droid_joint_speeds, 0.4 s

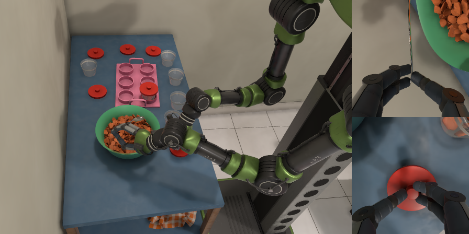R joints -12 -14 118 19 -68 151, 414 -114 807, -1 0 -100, -76 -65 0, 10, tips 0 -13 144, 12 13 145, -12 15 145. L joints -26 12 95 -7 -65 -24, 666 -87 959, 77 -61 -20, 9 42 -90, 0, tips 0 8 144, 12 -5 146, -12 -5 146. Torso joints 618. Base. Camera 674 610 1839, -20 -64 -75, -98 18 11

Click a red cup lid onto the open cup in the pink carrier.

[0.11, 0.07, 0.38, -0.03, -0.48, -0.05, 1.00, 0.000, 0.000, 0.000, 0.000, 0.000, 0.000, 0.000, 0.000, 0.000, 0.00, 0.00, 0.00, 0.00, 0.00, 0.00, 1.00, 0.000, 0.000, 0.000, 0.000, 0.000, 0.000, 0.000, 0.000, 0.000, 0.000, 0.000, 0.000, 0.000]
